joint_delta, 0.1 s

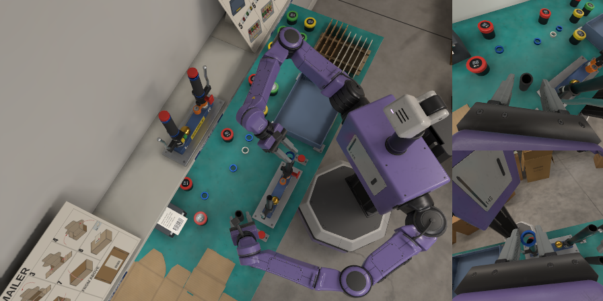R joints 129 66 65 116 128 98 -108, 346 -140 314, -42 64 -64, 84 55 0, 33. L joints 87 20 85 63 112 71 -87, 596 -38 132, -9 -70 -70, -99 13 0, 54. Torso joints 719. Base. Camera 605 214 1556, -4 -35 -94, -92 39 -10

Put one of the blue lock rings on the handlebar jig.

R474483488496488507447490 L500500500501499498502500 B500500500
